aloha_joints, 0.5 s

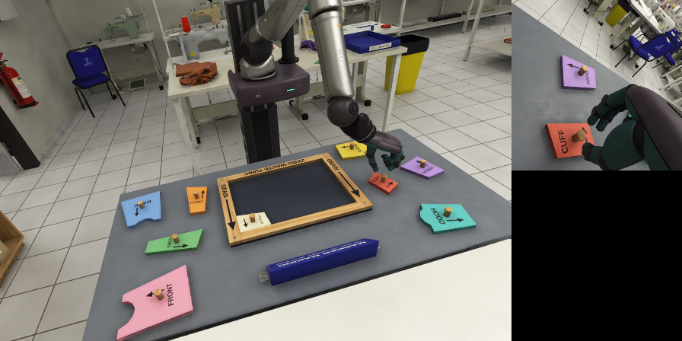R joints -25 54 -15 96 -92 -46 45, 528 243 912, 5 8 -100, 19 98 9, 23, tips 15 28 124, 24 65 125, 6 65 125, -10 40 66, -22 40 59. Torso joints 783. Base. Camera 1116 -212 1431, -80 11 -59, 22 97 -12
[-0.433, 0.947, -0.255, 1.667, -1.608, -0.810, 0.781, 0.24, 0.015, 0.028, 0.124, 0.024, 0.065, 0.125, 0.006, 0.065, 0.125, -0.010, 0.040, 0.066, -0.022, 0.040, 0.059, 0.783, 0.000, 0.000, 0.000]

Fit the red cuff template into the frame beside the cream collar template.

[-0.439, 0.975, -0.250, 1.636, -1.625, -0.820, 0.782, 0.24, 0.015, 0.028, 0.124, 0.024, 0.065, 0.125, 0.006, 0.066, 0.125, -0.010, 0.040, 0.066, -0.022, 0.040, 0.060, 0.783, 0.000, 0.000, 0.000]
